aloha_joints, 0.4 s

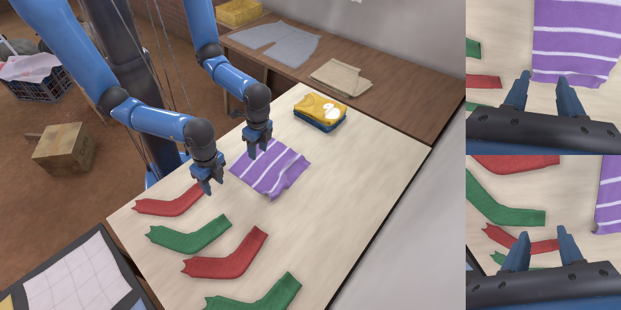R joints -15 12 90 -1 -97 9, 514 -99 938, 9 1 -100, -11 99 0, 44. L joints -15 13 89 -1 -97 15, 519 101 938, 9 0 -100, 0 100 0, 44. Torso joints 811. Base. Camera 836 -309 1566, -46 42 -78, 70 72 -2
[-0.267, 0.225, 1.556, -0.022, -1.695, 0.266, 0.46, -0.269, 0.208, 1.579, -0.018, -1.698, 0.156, 0.47, 0.811, 0.000, 0.000, 0.000]

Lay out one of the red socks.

[-0.262, 0.223, 1.558, -0.019, -1.695, 0.261, 0.46, -0.275, 0.209, 1.578, -0.021, -1.699, 0.161, 0.47, 0.811, 0.002, -0.094, 0.002]
